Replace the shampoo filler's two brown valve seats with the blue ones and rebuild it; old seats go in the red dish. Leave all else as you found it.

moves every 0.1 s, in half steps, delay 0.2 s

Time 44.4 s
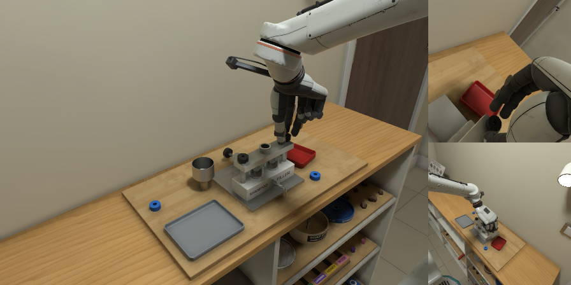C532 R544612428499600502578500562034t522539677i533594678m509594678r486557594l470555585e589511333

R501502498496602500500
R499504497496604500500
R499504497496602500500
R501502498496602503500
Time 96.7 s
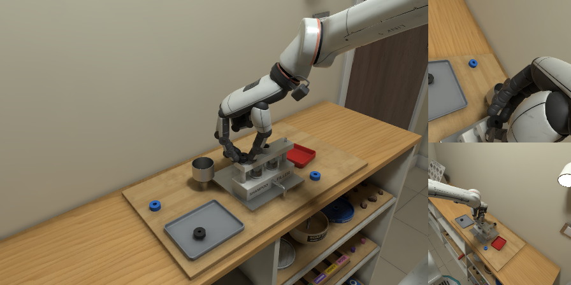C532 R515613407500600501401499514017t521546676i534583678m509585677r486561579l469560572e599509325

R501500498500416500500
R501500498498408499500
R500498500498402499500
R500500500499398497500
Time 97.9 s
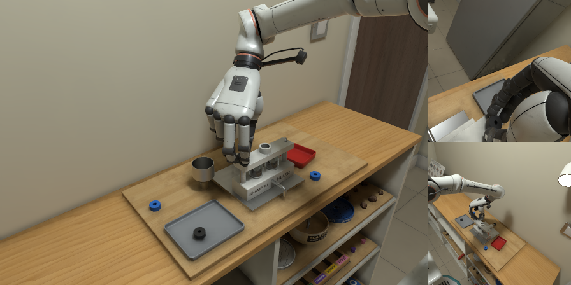C532 R515613407499600500459500409017t522545677i534583678m509584677r486561579l469560572e579521356

R503498499500504500500t500499500m500501500
R503498499500512500500t500499500i500502500m500502500
R503498499501546498500t500499500i500502500m500502500
R503498499500582500500t500496500i500506500m500505500r500499501l500499501
R504496497502600501500t500494500i500509500m500507500r500497504l501497504
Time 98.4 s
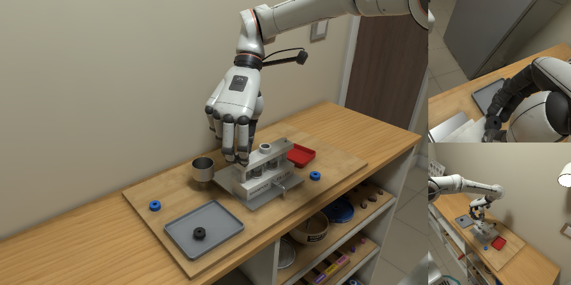C532 R514613407500600500451500413022t522543677i534585678m509586677r486561579l469560572e581519353

R504496497502604501500r500498504l502496506
R503498499503598504500t500499500i500503500r500498509l501498507
R504498500503588504500t500502500r500500506
R503498499504578502500r500499504l500500503
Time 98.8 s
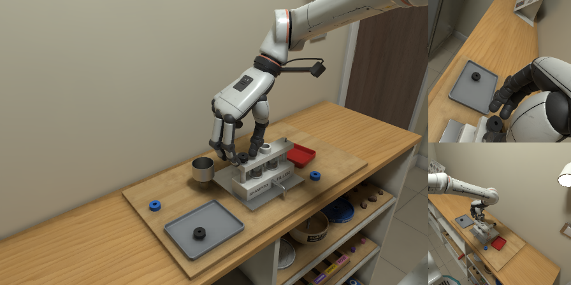C532 R515613406501600499405501469035t522537677i534594678m509593677r486559584l470556577e593511336

R504496497504564502500r500500503l501500502
R503496499504554502500l501500502
R503498499503552499500r500500503l501500503
R501498498503548499500r500500503
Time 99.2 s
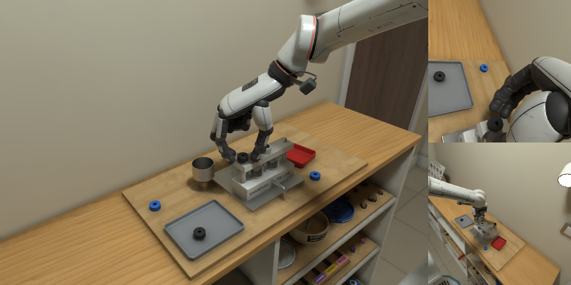C532 R515613406500600499403500523033t522539677i534593678m509594677r486558590l470556582e600509323

R501498498504542500500r500499502l500500502
R503498499503536499500
R502498501503534499500
R500498500503534499500
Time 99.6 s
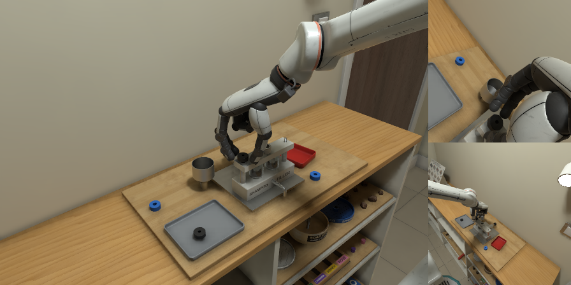C532 R515613406500600500417500555033t522539677i534593678m509594677r486558593l470556584e604509317

R500498500502534501500
R501498498502532501500
R503498499501534498500
R502498501501536498500
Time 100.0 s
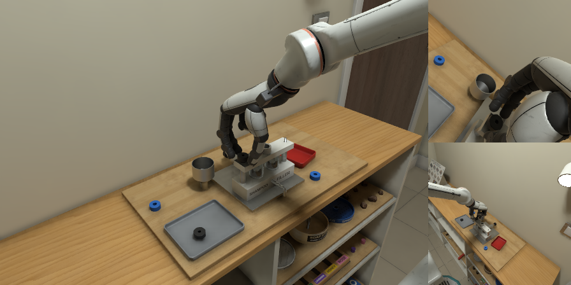C532 R515613406499600500434499575033t522539677i534593678m509594677r486557593l470556585e606509315

R499498502501534498500
R500498500501534498500
R502498501501534498500
R502500501501546498500
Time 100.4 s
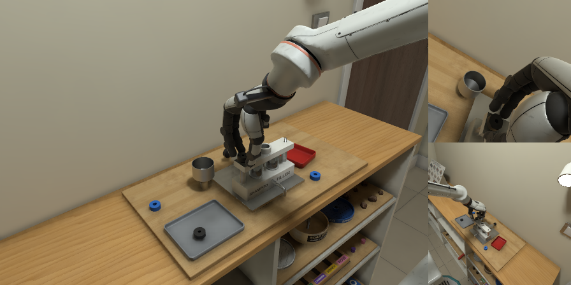C532 R515612406499600500459500591033t522539677i534593678m509594677r486557593l470556585e606509316

R500500500501562498500
R500498500501570498500
R500500500501580498500
R500500500499592497500
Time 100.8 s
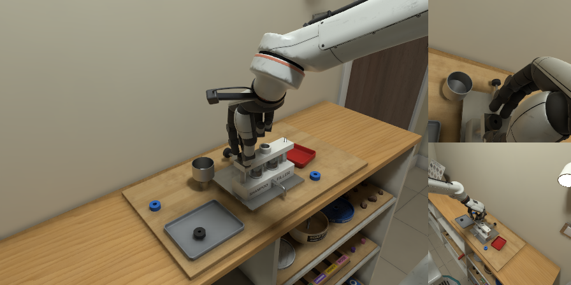C532 R515612406499600500502500600033t522539677i534593678m509594677r486557593l470556585e600509320

R500500500498600499500
R501502498498602499500
R501502498496602498500
R501502498495604497500
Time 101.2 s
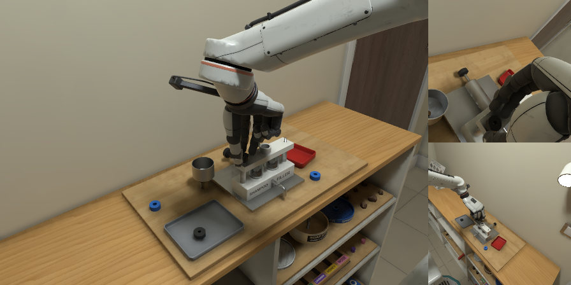C532 R515612407498600502569500573033t522539677i534593678m509594677r486557593l470556585e582512330

R501502498495602497500
R501502498496602500500
R500502500497602501500
R502502501497604501500
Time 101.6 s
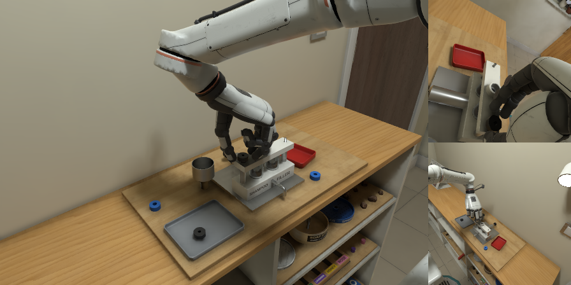C532 R515612407499600502600501502033t522539677i534593678m509594677r486557593l470556585e565522343

R503500499495602502500
R503500499496600503500
R503498499496598503500
R503498499495594504500
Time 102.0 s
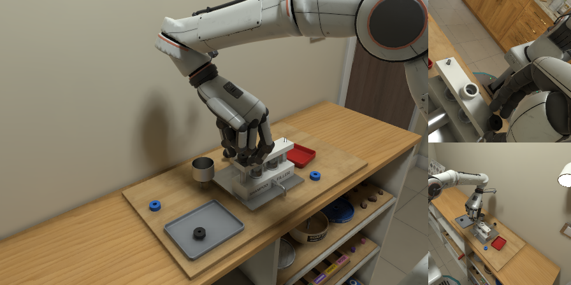C532 R515612407501600502572501431033t522539677i534593678m509594677r486557593l470556585e562529356

R503498499497572505500
R501496498498536504500
hold
hold
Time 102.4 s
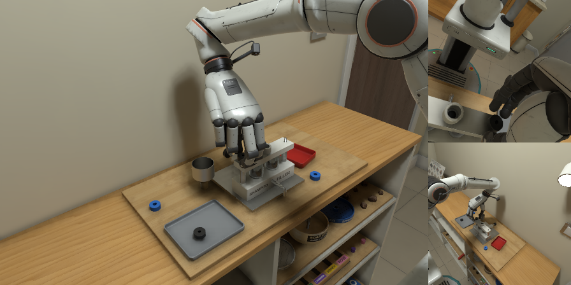C532 R515613407501600501527500404033t522539677i534593678m509594677r486557593l470556585e567529360

hold
R503498499501498503500t500506500i500495500m500496501
hold
R503498499499498502500t499506500i500495500m500495500
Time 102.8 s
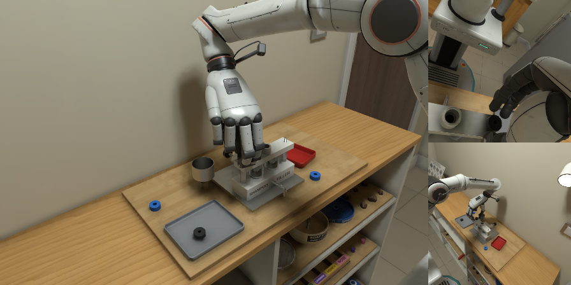C532 R515612407500600501528501404031t522540677i534592678m509593678r486557593l470556585e567528360

Rt499502500i500495500m500494500
R503500499500496500500t500500499i500495500m500494500
Ri500495500m500495500
R501498498500498500500i499494500m500500499
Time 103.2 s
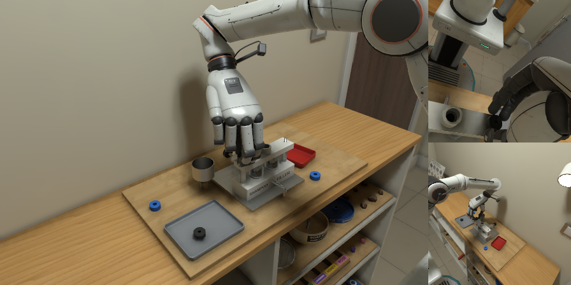C532 R515612407499600500530500404021t521544677i534586678m509586678r486557593l470556585e567528360

R502498501500498500500t500508498i499497499m500497498r500500499l501500499
R502500501500494500500t500515497i498495498m500494498r500500496l501500496
R502500501500486500500t501520495i498493497m499491497
R501498498502456501500t500513497i499494498m500494498r500500496l501501496
